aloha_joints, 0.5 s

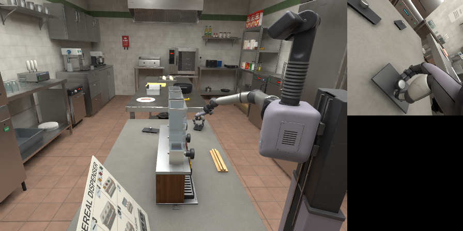R joints 95 83 64 68 -65 -36 -26, 487 -529 30, 0 0 -100, 100 0 0, 33, tips 13 16 104, 20 62 105, 5 62 105, -8 34 56. Torso joints 733. Base. Camera 232 799 563, 31 -89 -33, -94 -33 2
[1.659, 1.444, 1.122, 1.186, -1.141, -0.635, -0.460, 0.41, 0.013, 0.016, 0.104, 0.020, 0.062, 0.105, 0.005, 0.062, 0.105, -0.008, 0.034, 0.056, 0.733, 0.000, 0.000, 0.000]

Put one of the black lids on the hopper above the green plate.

[1.660, 1.446, 1.122, 1.189, -1.142, -0.634, -0.459, 0.24, 0.013, 0.022, 0.104, 0.020, 0.053, 0.105, 0.005, 0.053, 0.105, -0.008, 0.034, 0.056, 0.733, 0.000, 0.000, 0.000]
